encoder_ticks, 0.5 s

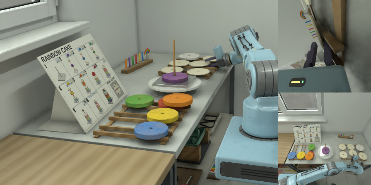R joints 70 79 -23 45 -52 -85 -1, 388 -712 24, 93 -15 -34, -33 6 -94, 20. Torso joints 448. Base. Camera -21 1301 570, 35 -88 -31, -94 -35 -5
2846,2948,1789,2555,1456,1085,2036,20,448,0,0,2048

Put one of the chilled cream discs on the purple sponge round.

2879,2969,1867,2542,1529,1038,1978,20,448,0,0,2048
